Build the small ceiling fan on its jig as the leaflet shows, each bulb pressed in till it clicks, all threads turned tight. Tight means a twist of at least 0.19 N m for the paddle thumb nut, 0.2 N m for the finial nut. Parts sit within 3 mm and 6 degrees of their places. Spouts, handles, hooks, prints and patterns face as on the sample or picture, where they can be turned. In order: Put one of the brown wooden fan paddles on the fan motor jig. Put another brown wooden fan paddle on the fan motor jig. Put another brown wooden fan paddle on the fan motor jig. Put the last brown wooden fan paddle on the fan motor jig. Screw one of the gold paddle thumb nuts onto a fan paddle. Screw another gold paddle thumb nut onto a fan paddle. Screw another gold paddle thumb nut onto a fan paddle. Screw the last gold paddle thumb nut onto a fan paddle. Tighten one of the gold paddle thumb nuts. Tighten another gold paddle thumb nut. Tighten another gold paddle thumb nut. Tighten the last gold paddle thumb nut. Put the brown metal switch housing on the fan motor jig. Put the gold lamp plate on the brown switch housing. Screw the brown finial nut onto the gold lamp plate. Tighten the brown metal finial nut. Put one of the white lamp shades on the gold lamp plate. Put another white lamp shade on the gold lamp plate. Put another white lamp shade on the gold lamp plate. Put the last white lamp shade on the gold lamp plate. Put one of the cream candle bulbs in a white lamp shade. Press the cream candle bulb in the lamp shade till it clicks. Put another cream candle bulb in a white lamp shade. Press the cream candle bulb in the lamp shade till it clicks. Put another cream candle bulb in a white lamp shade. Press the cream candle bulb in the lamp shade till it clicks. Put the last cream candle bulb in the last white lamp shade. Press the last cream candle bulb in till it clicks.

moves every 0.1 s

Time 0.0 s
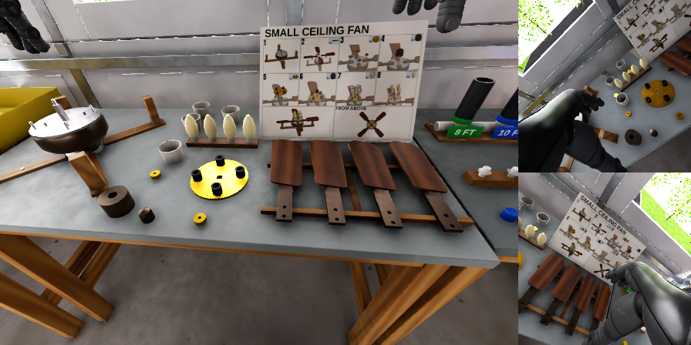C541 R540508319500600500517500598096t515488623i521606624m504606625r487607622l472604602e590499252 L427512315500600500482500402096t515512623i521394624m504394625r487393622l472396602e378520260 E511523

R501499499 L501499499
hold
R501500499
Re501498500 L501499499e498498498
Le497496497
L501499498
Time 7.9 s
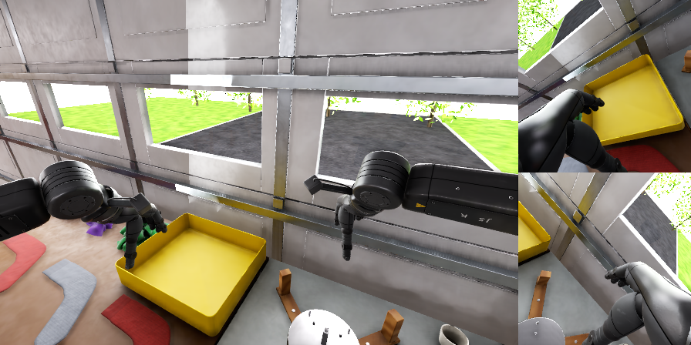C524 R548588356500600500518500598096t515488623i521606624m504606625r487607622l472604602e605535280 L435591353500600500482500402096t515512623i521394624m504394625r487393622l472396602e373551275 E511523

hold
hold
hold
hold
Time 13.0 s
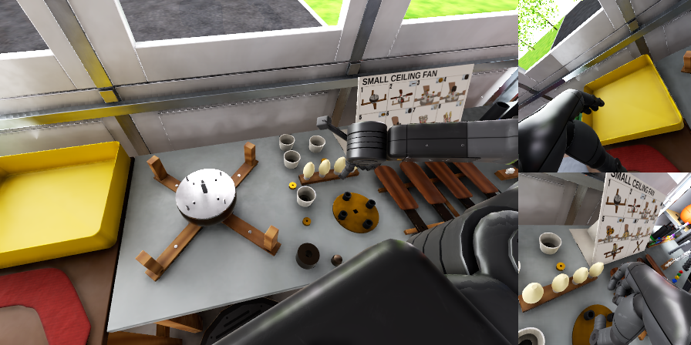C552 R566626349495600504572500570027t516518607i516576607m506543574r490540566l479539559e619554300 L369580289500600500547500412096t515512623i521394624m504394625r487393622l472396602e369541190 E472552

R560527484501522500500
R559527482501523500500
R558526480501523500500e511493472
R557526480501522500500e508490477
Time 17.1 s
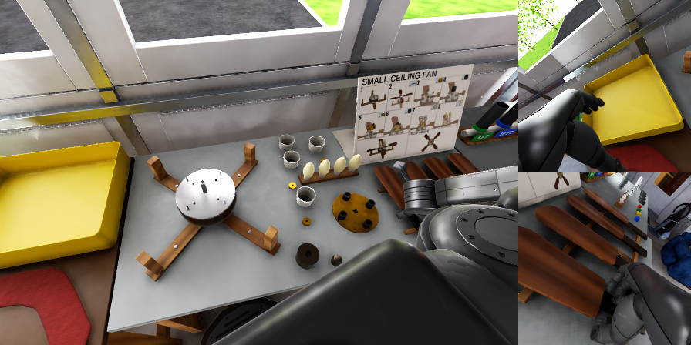C552 R617661332498600509598500521018t517523607i517569608m506543574r490540566l479539559e623549290 L369581289500600500547500412096t515512623i521394624m504394625r487393622l472396602e369541190 E472552

Rt500499500i501495500
Rt499496500i500495500
Rt500501499i500499499
Rt500507498i500495498m500500498r500501498l500501499
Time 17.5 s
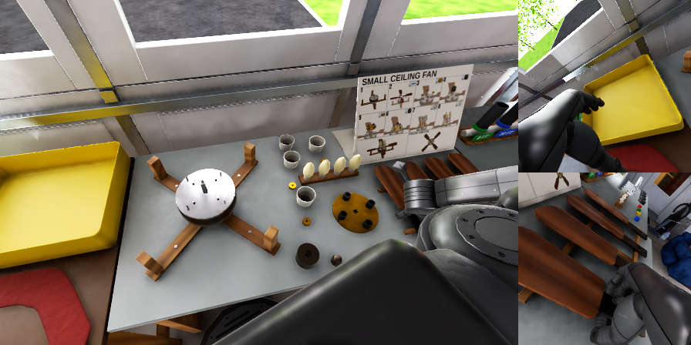C552 R617661332498600509598500521018t517522606i518565607m506543574r490540566l479539559e623549290 L369581289500600500547500412096t515512623i521394624m504394625r487393622l472396602e369541190 E472552

Rt501514496i502491495m500500497r500500497l501500497
R499493501t501513496i502489495m500500497r500500497l501501497
R499481501t501512496i502488495m500500497r500500497
R499465500m500500497r500500497l501501498
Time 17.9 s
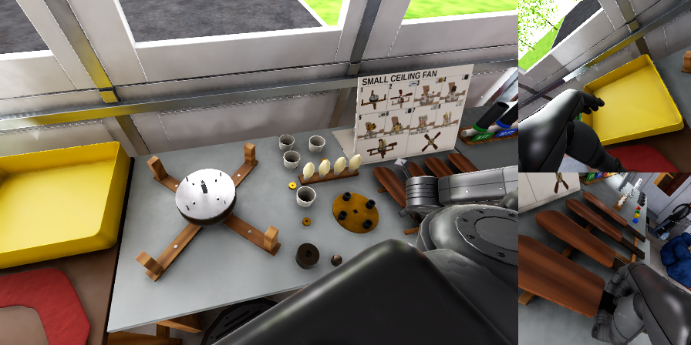C552 R617657332498600509598500520013t517526606i518565607m506543570r490540562l479540556e624548288 L369581289500600500547500412096t515512623i521394624m504394625r487393622l472396602e369541190 E472552

R499450500m500500497l500500498
R495440501500501500500m500500497r500500497l500500498e508482457
R487438503501504500500e505486465
R473444506503510501500m500500497r500501497l500501498e501499485
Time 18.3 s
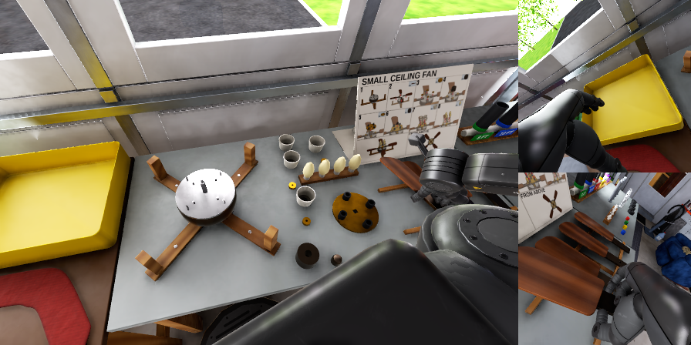C552 R614634333498600509599500517013t517527607i517565608m506543567r490540559l479540554e627541273 L369580290500600500547500412096t515512623i521394624m504394625r487393622l472396602e369541191 E472552

R458455509504517501500
R445470513505522500500m500500497r500501498l500501498
R437484515506525500500
R434495516506526499500
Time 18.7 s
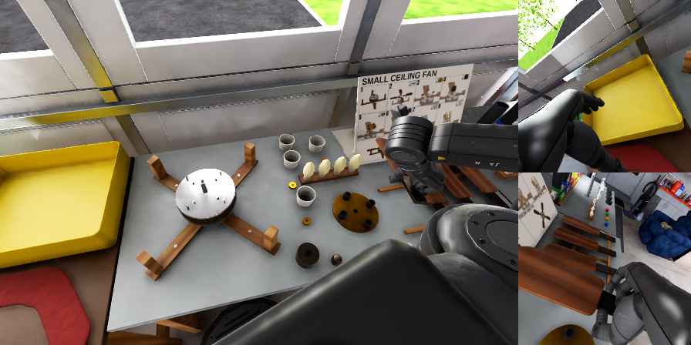C552 R593623337502599516599500488013t517527607i517565608m506543564r490541557l478541552e625547285 L369580290500600500547500412096t515512623i521394624m504394625r487393622l472396602e369540190 E472552

R433500515506526499500m500501499r500501499l500501499
R432503515506525498500
R433503514506525497500
R433503514505522497500e443518563
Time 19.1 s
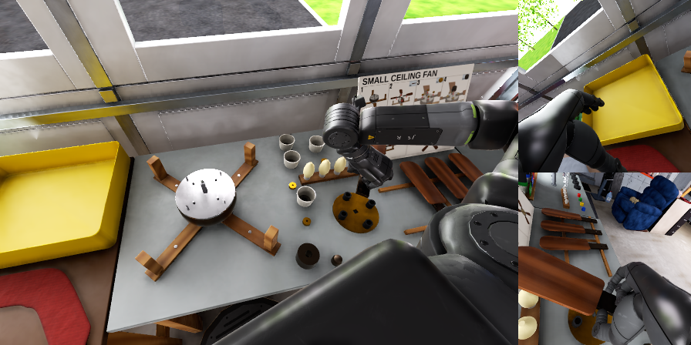C552 R568624343511597521589499455014t517527607i517565608m506544563r490542556l478542551e609556314 L369580289500600500547500412096t515512623i521394624m504394625r487393622l472396602e369541190 E472552

R434503514504516498500e443511553
R435503514503509499500e441500546
R435503514e437491541
R436502514e435483535
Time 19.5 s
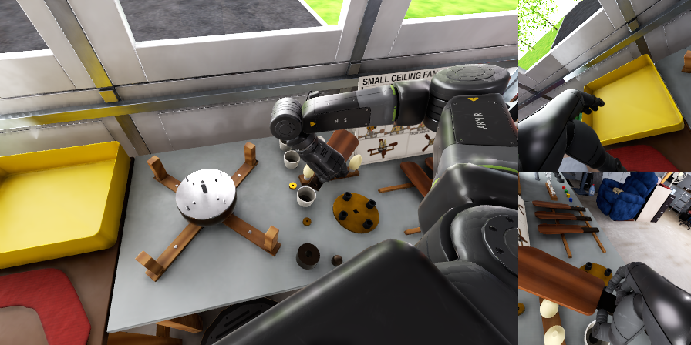C552 R543626348516596523583499445014t517527607i517565608m506544563r490542556l478542551e585558333 L369581289500600500547500412096t515512623i521394624m504394625r487393622l472396602e369541190 E472552

R436502514e431476529
R436502513e428473522
R436501514e427481515
R436501514e432495508
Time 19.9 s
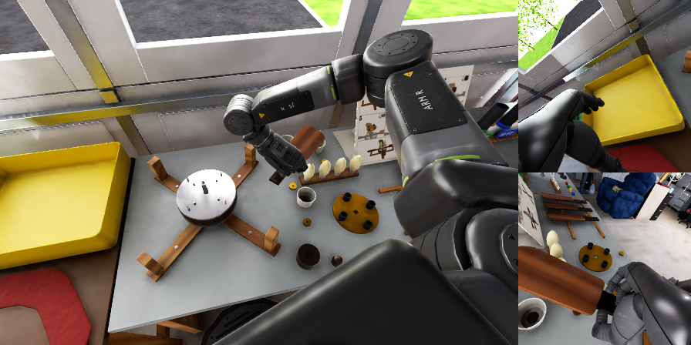C552 R518627354516596523583499445014t517527607i517565608m506544563r490542556l478542551e558549342 L369581289500600500547500412096t515512623i521394624m504394625r487393622l472396602e369540190 E472552

R436503514e436505502
R437502513
R438502513
R445504511
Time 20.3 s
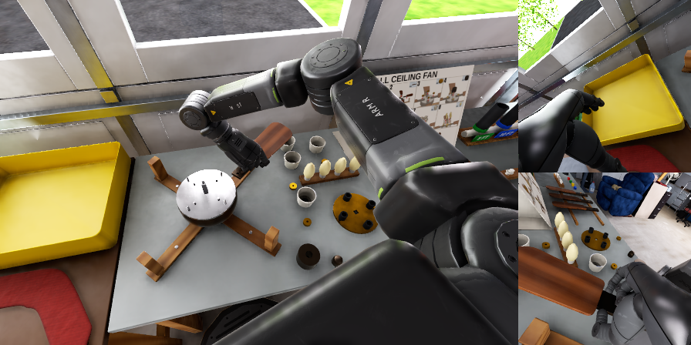C552 R493629359516596522583499445014t517527607i517565608m506544563r490542556l478542551e532553341 L369581289500600500547500412096t515512623i521394624m504394625r487393622l472396602e370541190 E472552

R453503510
R463505508
R475506506
R487506504
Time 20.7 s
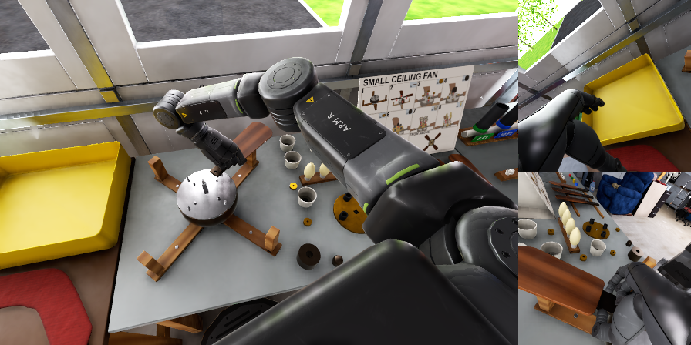C552 R479631362515596522583499445014t517527607i517565608m506544563r490542556l478542551e515558336 L369581289500600500547500412096t515512623i521394624m504394625r487393622l472396602e370541190 E472552

R496503502
hold
hold
hold
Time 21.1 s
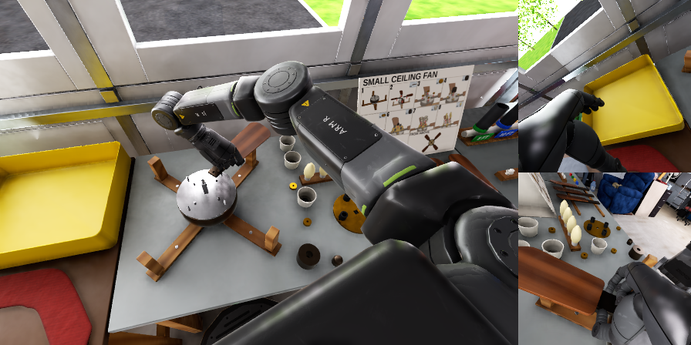C552 R478632363515596523584500445014t517527607i517565608m506544563r490542556l478542551e513559335 L369581289500600500547500412096t515512623i521394624m504394625r487393622l472396602e370541190 E472552

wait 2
R502499499
R503499499
R503498499
hold
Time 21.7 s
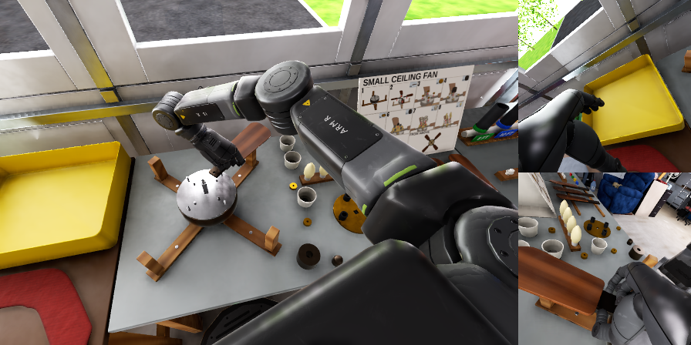C552 R479632362515596523584500445014t517527607i517565608m506544563r490542556l478542551e513559335 L369581289500600500547500412096t515512623i521394624m504394625r487393622l472396602e370541190 E472552

hold
hold
R501500499
R502502499499500498500
R502504499499499497500
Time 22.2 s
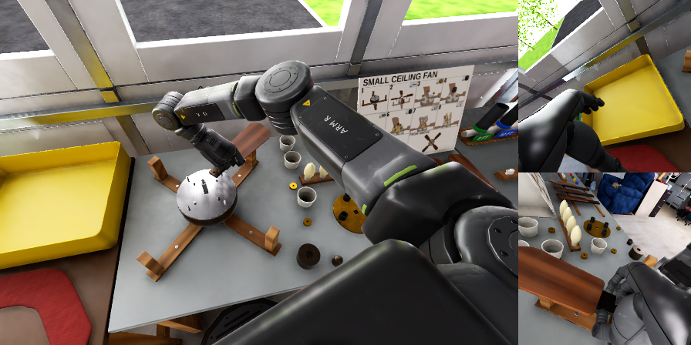C552 R479633362516596522584499445014t517527607i517565608m506544563r490542556l478542551e513559335 L369581289500600500547500412096t515512623i521394624m504394625r487393622l472396602e370541190 E472552

R501505499498499497500
R501504500499499497500
R501503499
R502502500
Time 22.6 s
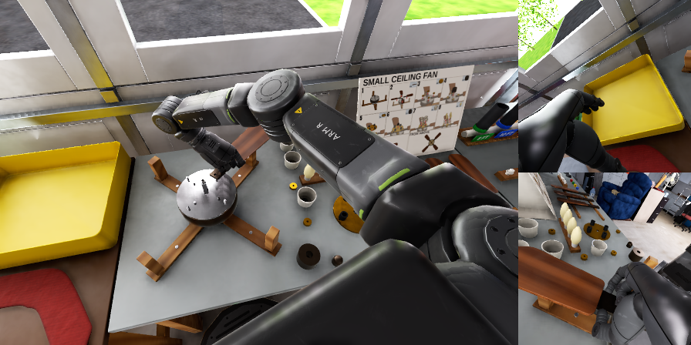C552 R479635362519596520584494446014t517527607i517565608m506544563r490542556l478542551e510562333 L369581289500600500547500412096t515512623i521394624m504394625r487393622l472396602e370541190 E472552

R502501500
R502502500499500501500
R501503499498500502500
R501504499496501503500
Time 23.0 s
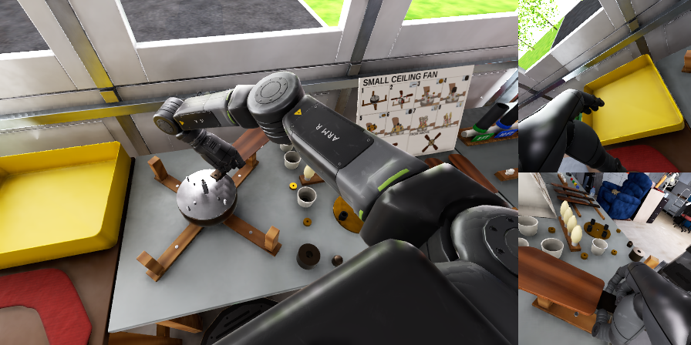C552 R479636362518596519584495446014t517527607i517565608m506544563r490542556l478542551e510563333 L369581289500600500547500412096t515512623i521394624m504394625r487393622l472396602e370541190 E472552

R501504500494501504500
R502504500492500505500
R502505500492500506500
R502504500493500505500
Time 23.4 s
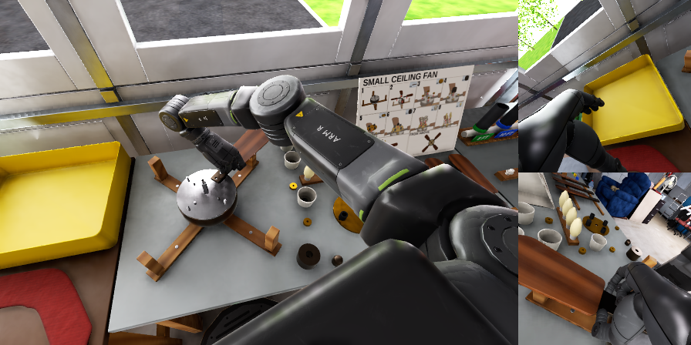C552 R479638362512599510584495446013t517527606i517566608m506544563r490542556l478542551e511565333 L369581289500600500547500412096t515512623i521394624m504394625r487393622l472396602e370541190 E472552

R502503500495501503500
R501502500497500502500
hold
hold
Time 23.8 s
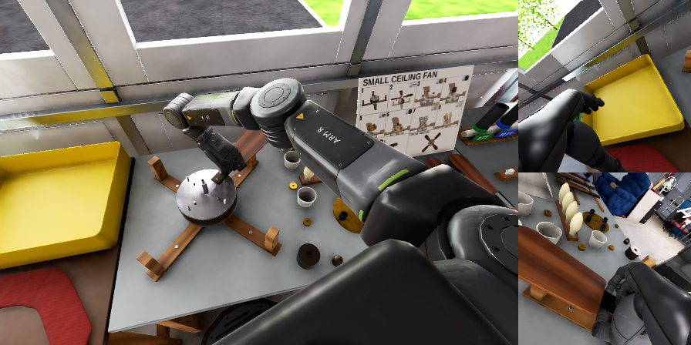C552 R479639362509599505584495446013t517527606i517566608m506544563r490542556l478542551e511566333 L369581289500600500547500412096t515512623i521394624m504394625r487393622l472396602e370541190 E472552

hold
R501499500
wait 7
Rt500507498i502490496r500501500
R501500499t500502500i501496499
R502501499t500499500i500501500r500499500
Rr500499500
Rt500498500i500501500
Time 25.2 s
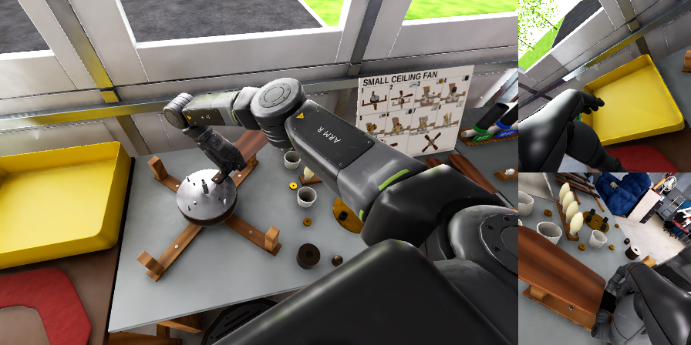C552 R479639362509599505584495446015t517526606i517568608m506544563r490542556l478542551e511566333 L369581289500600500547500412096t515512623i521394624m504394625r487393622l472396602e370541190 E472552

Rt500497500i500502500
Rt499493501i499506499m500500502r500500501l500499501
Rt498491500i498509499m500499506r500498503
Rt499495500i499506500m500498507r500499506l500499504
